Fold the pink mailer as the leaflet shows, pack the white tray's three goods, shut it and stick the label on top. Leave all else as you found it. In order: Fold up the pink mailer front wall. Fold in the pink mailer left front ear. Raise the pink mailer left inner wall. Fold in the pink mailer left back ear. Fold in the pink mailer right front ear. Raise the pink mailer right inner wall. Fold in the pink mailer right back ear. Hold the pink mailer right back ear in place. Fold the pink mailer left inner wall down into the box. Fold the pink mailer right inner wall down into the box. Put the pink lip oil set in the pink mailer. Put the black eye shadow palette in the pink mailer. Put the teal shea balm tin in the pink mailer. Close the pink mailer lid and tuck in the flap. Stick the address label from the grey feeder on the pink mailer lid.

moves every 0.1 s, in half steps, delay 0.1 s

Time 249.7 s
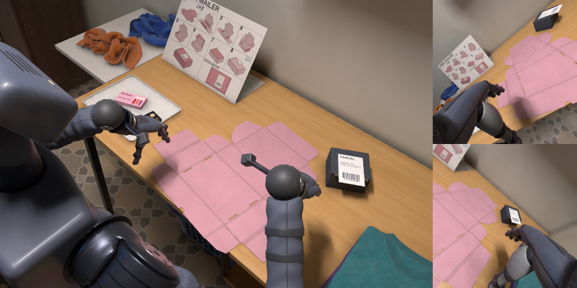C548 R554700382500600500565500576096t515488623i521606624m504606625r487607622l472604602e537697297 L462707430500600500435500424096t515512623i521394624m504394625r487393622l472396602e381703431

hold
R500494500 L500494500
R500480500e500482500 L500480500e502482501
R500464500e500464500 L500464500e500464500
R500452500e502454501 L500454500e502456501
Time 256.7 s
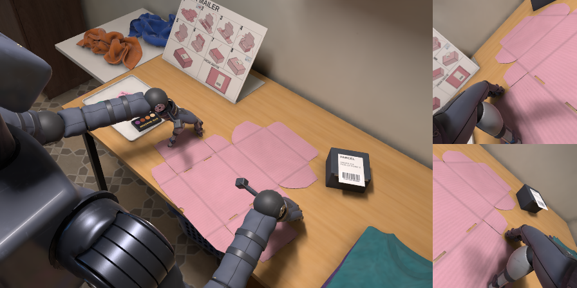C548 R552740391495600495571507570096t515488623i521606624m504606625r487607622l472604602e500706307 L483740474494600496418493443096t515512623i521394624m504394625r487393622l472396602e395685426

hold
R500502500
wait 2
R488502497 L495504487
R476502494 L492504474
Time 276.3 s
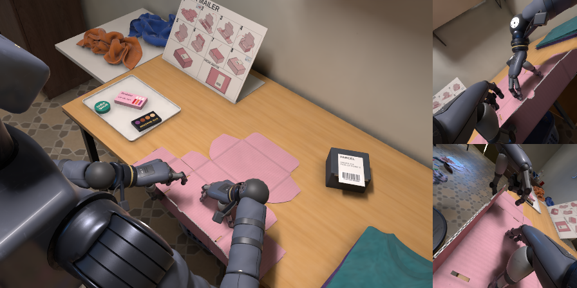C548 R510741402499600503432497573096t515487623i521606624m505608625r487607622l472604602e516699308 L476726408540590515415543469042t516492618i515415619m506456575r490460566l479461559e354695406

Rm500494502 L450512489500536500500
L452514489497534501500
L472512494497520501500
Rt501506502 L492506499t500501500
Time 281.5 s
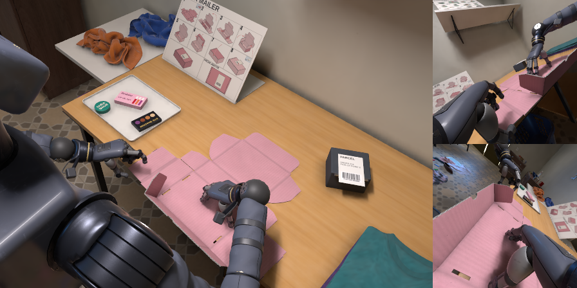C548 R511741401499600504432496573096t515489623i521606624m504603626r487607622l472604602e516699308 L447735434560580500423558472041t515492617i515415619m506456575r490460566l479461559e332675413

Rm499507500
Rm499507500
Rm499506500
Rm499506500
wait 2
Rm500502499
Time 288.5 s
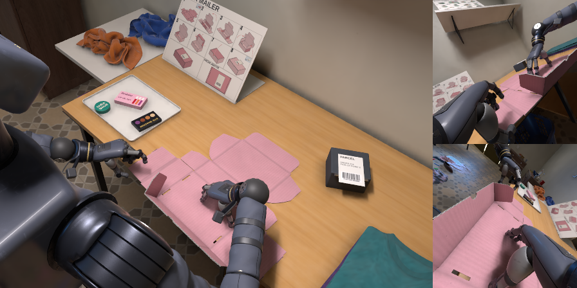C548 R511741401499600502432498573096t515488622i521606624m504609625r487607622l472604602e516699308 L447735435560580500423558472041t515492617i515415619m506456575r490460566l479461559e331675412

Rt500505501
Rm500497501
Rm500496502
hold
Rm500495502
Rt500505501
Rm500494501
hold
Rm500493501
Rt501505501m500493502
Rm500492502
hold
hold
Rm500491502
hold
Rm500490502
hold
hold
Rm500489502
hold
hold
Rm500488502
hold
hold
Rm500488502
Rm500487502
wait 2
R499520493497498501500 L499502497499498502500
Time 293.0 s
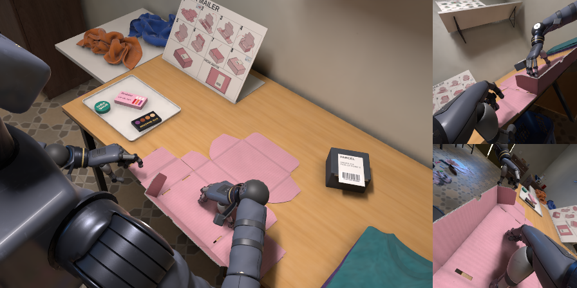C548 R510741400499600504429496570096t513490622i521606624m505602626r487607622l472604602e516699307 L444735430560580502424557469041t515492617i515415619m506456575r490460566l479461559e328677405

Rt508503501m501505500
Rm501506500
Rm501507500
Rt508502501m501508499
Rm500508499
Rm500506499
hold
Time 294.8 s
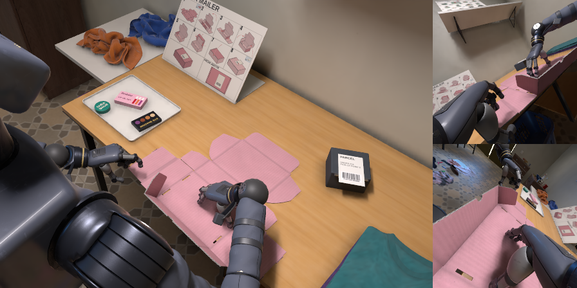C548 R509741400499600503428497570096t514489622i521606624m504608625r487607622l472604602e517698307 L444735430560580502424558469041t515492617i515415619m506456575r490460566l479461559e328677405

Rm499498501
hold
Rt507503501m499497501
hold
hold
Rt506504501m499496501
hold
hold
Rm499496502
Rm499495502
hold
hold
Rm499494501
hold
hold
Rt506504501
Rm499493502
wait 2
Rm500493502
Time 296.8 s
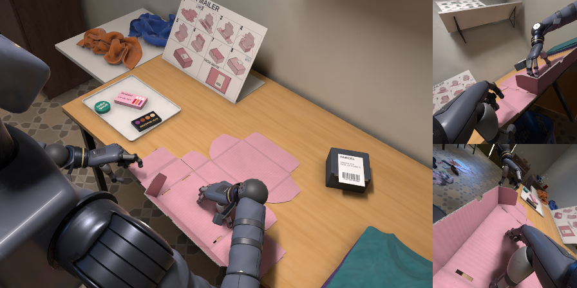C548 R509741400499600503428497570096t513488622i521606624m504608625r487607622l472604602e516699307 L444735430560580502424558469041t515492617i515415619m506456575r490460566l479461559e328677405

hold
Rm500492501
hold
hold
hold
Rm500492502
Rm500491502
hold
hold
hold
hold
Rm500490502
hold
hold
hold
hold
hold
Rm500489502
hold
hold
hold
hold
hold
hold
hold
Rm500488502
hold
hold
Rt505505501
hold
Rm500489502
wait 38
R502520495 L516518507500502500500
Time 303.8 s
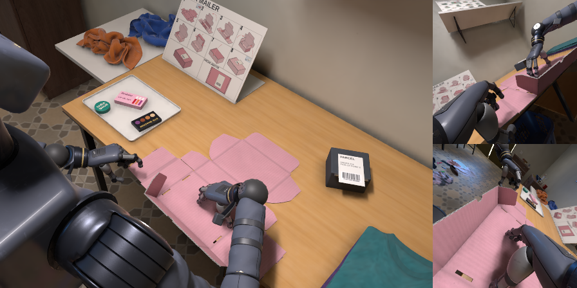C548 R509741400499600503428497570096t513488622i521606624m504606625r487607622l472604602e516699307 L444735430560580502424558469041t515492617i515415619m506456575r490460566l479461559e328677405

R503520497 L530534516500504500500
L535536520500506500500
R503520497m500490502 L535528520499506502500
Rm499492502 L531516518
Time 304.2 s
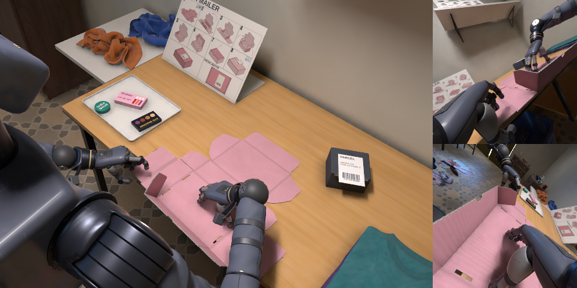C548 R509741400498600503428497570096t515488622i521606624m505604626r487607622l472604602e516699308 L449740433560580501424558471041t515492617i515415619m506456575r490460566l479461559e334680409

Rt504504501 L527504519
Rm499495501 L519494517500500500500
Rm499496501 L513484515
Rm498497501 L505470513
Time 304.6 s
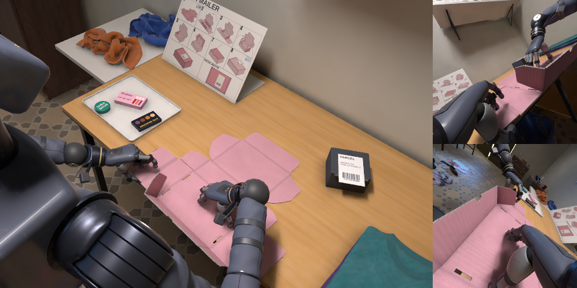C548 R509741401498600504428496570096t516489622i521606624m505602626r487607622l472604602e517698308 L455741436560580499423557472041t515492617i515415619m506456575r490460566l479461559e339681414

Rm498498501 L501452512
Rm498499501 L503436508500508500500
Rm498500501 L508426501500516500500
Rm498501501 L517424492500522500500
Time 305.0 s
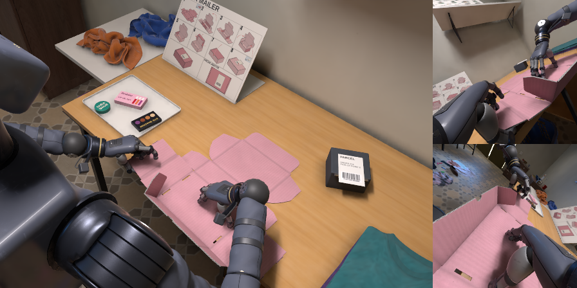C548 R509741400498600503428496570096t515489622i521606624m504602626r487607622l472604602e517698308 L455729438560580497422558475042t515492617i515415619m506456575r490460566l479461559e337671422

Rm498502501 L525430478500526500500
L534436469500530500500
Rm498503500 L541444463497534501500
Rm498504500 L544456461499536502500
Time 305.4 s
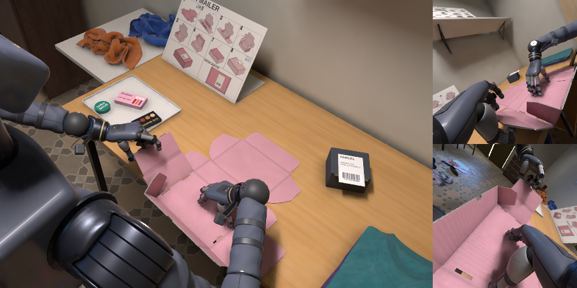C548 R509741400498600503428497570096t515489622i521606624m504603626r487607622l472604602e517698308 L461714432559580486419558492042t515492617i515415619m506456575r490460566l479461559e344656436

L544470461499538502500
Rm498505500 L542478460500538500500
L542482460500536500500
Rm498506500 L542488460499534502500
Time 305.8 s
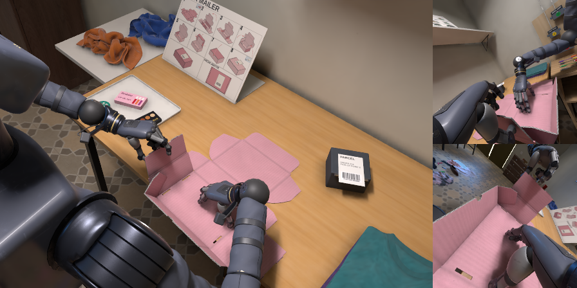C548 R509741400499600503428497570096t516490622i521606624m504604625r487607622l472604602e517698308 L470708422552580470420558515042t515492617i515415619m506456575r490460566l479461559e359646446

L541492463499530502500
L526496477500518500500
Rm499505500 L508498497502508501500
L489486524507510503500
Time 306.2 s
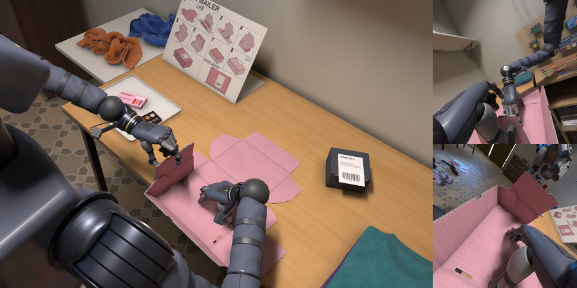C548 R510741400499600503429497570096t516490622i521606624m504606625r487607622l472604602e517698308 L476706415546580461423557528042t515492617i515415619m506456575r490460566l479461559e369643449

L481470546514514504500
Rm499503500 L489462568510510502500
L504462579504504502500
Rm500502500 L519474585
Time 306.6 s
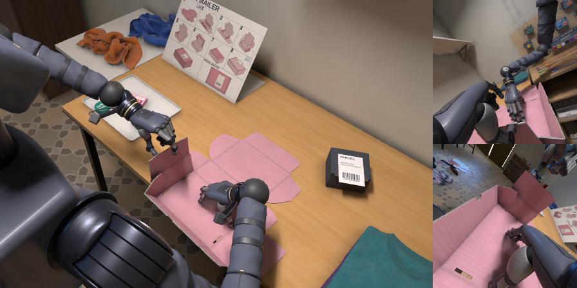C548 R510741400499600503429497570096t516490622i521606624m503608625r487607622l472604602e517698308 L473700426541584464425554538041t515492617i515415619m506456575r490460566l479461559e370632450

Rm500501500 L531490586
L535514577502502501500
L532538565505502502500
L530566551510504502500
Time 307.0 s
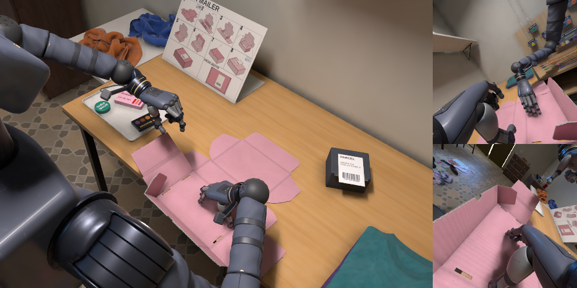C548 R510741400499600502429498570096t516490622i521606624m503608625r487607622l472604602e517698308 L479699443540584464425553540041t515492617i515415619m506456575r490460566l479461559e380634451

Rm500500501 L527586538512504503500
L525596531512504503500
Rm500499500 L527596532514504504500
L526598534514506504500
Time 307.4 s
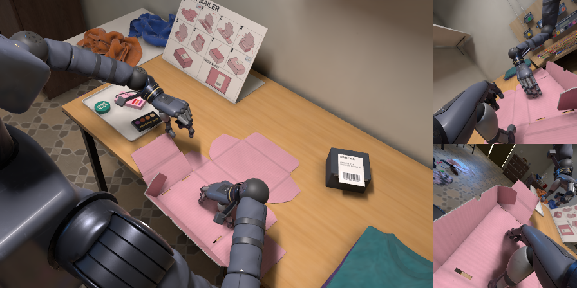C548 R510741400499600503429497570096t516490622i521606624m504608625r487607622l472604602e517698308 L484718452537588470425547546041t515492617i515415619m506456575r490460566l479461559e395647448

L523590532514506504500
Rm500499501 L515556520
Rm500498501
Rm500498501 L500502504503498499500
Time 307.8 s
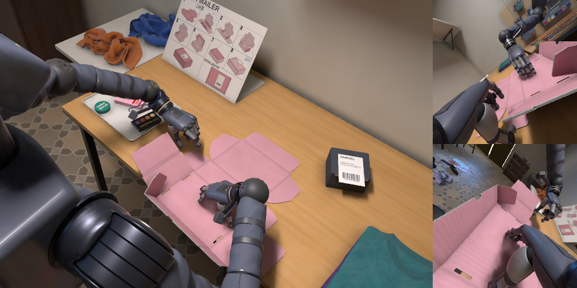C548 R510741401499600502429498570096t516489622i521606624m504608625r487607622l472604602e517698308 L488733456534591475426543552041t515492617i515415619m506456575r490460566l479461559e406657442

hold
hold
Rm501497501
hold
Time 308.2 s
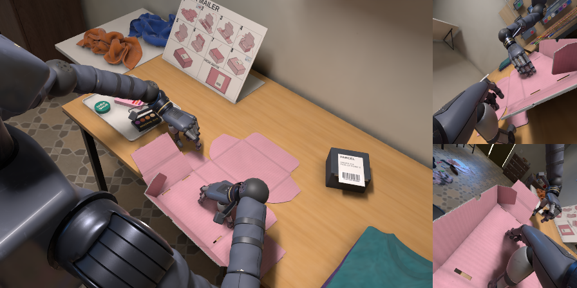C548 R510741401499600502429498570096t516489622i521606624m504608625r487607622l472604602e517698308 L488733457535591476426542552041t515492617i515415619m506456575r490460566l479461559e405656443

hold
hold
Rm501497502
R498520495m501496502
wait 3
Rm500496501
hold
Rm500495501
hold
Rt502504501
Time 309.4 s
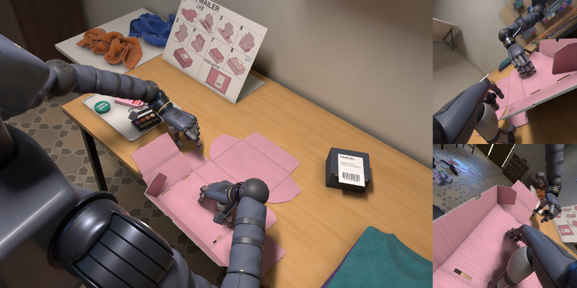C548 R509741401499600503429497570096t516489622i521606624m504607625r487607622l472604602e517698308 L488733457535591476426542552041t515492617i515415619m506456575r490460566l479461559e405656443

hold
hold
hold
hold
Rm501495501
hold
hold
hold
hold
hold
hold
Rm501494502
hold
hold
hold
hold
hold
hold
hold
hold
Rm501494501
hold
hold
hold
hold
hold
hold
hold
hold
hold
hold
hold
Rm500493501
hold
hold
Rt502504501
Rm501493502
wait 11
Rt501504501
hold
hold
hold
hold
hold
hold
hold
hold
hold
L505514498
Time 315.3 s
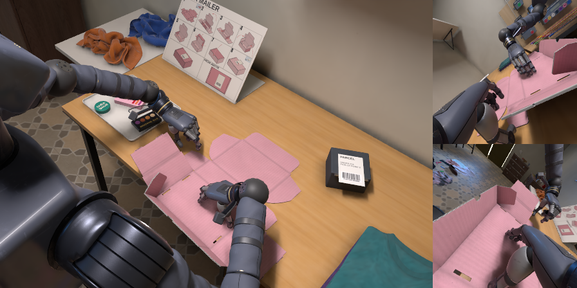C548 R509741401499600503429497570096t516488622i521606624m504606625r487607622l472604602e516698308 L488733457535591476426542552041t515492617i515415619m506456575r490460566l479461559e405656443

L506528496
L507532494
Rm502494501 L507530494
L510520493
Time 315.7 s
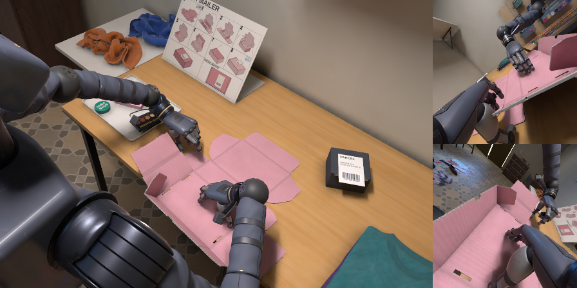C548 R509741401499600503429497570096t516488622i521606624m504606625r487607622l472604602e516699308 L489738456535591476426542552041t515492617i515415619m506456575r490460566l479461559e409661439

L512508492
L513504491
L512502488
L510494492t500501501
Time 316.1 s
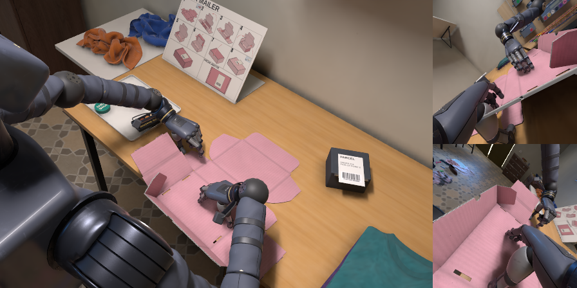C548 R509741401499600503429497570096t516488622i521606624m504606625r487607622l472604602e516698308 L490739455535591476426542552040t515491617i515415619m506456575r490460566l479461559e410662438

Rm501494502 L508484493
L507478494
Rt501505501 L508474493
L511470490t501498499
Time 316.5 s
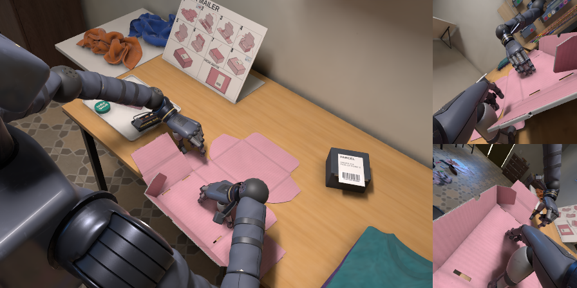C548 R509741401499600503429497570096t516488622i521606624m504606625r487607622l472604602e516699308 L491735453535591476426542552044t514494618i515415619m506456575r490460566l479461559e407657442

L515468485t501497499e493468515
L520468480t502496499
L524470476t501495499
L529474469t501494499
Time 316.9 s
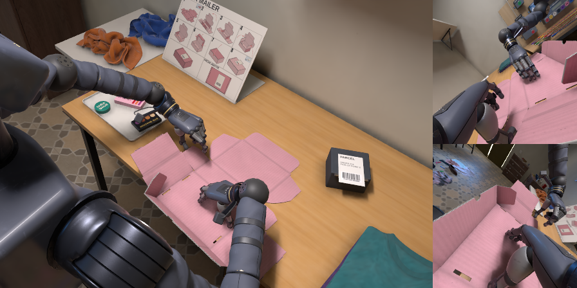C548 R509741401499600503429497570096t516488622i521606624m504606625r487607622l472604602e516698308 L494728451535591477426541552045t514495618i515415619m506456575r490460566l479461559e406651445

Rm501494501 L533480465
Rt500505501 L537488462t502494499
Rm501495501 L538498460
L537508462
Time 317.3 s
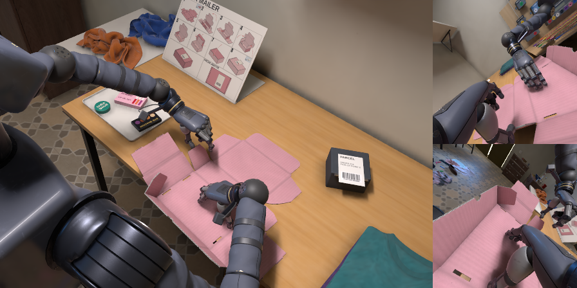C548 R509741401499600503429497571096t516488622i521606624m504606625r487607622l472604602e516698308 L499722445534591477425541552037t515488616i515415619m506456575r490460566l479461559e408647445

L534512467t501503501
Rm502495501 L532520468t501507502
L531526470t500509502
L529532474t500512502
